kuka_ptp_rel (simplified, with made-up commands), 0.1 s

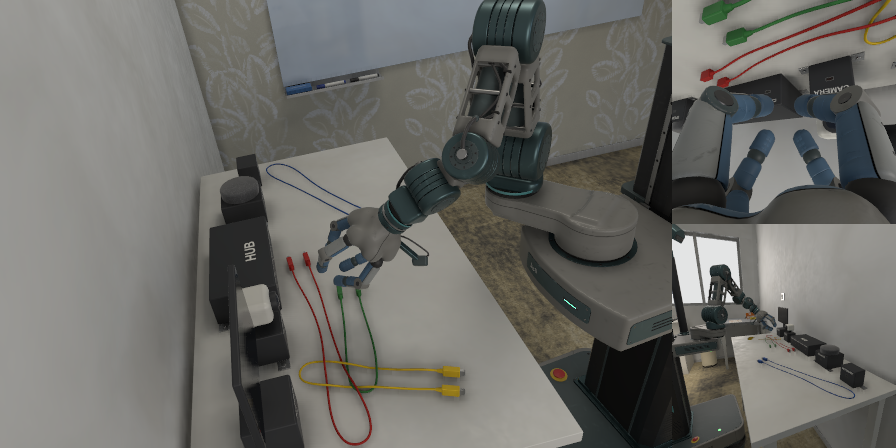R joints 58 -97 11 132 45 14 7, 549 -111 144, 60 -39 -70, 80 32 51, 37, tips 0 -28 158, 28 0 157, 0 28 158, -28 0 157. Torso joints 575. Base. Camera 705 646 778, -18 -80 -57, -94 31 -13

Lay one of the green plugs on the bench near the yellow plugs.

PTP_REL {A1 -1.78, A2 1.27, A3 2.36, A4 -2.13, A5 2.48, A6 4.09, A7 3.72}
GRIP(36.6)
